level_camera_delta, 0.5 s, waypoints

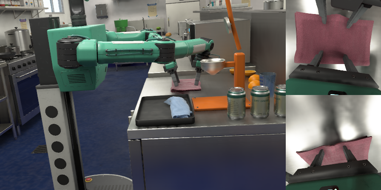R 268 385 1609, -24 97 5, -20 0 -98, 65. L 159 384 1625, 24 97 -6, -22 -1 -98, 69. Base. Camera 408, -2 26 96, 100 8 0

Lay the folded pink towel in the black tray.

R500508500500500500470 L499507500500499500461 B500500500
